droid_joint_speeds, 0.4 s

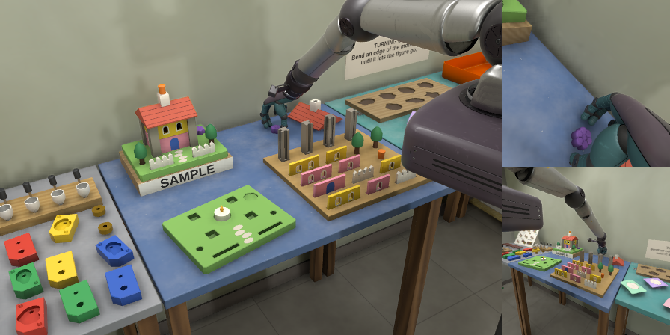R joints 14 97 -16 31 57 23 -53, 771 -183 2, 0 0 -100, 100 -3 0, 51, tips 15 14 125, 24 80 126, 6 81 126, -10 40 66, -22 39 59. Torso joints 861. Base. Camera -181 748 671, 64 -56 -52, -67 -74 -4

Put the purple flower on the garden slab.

[0.00, 0.00, 0.00, 0.00, 0.00, 0.00, 0.00, 0.63, 0.000, 0.019, 0.000, 0.000, -0.024, 0.000, 0.000, -0.027, 0.002, 0.000, 0.000, 0.000, 0.000, 0.000, 0.000, 0.000, 0.000, 0.000, 0.000]
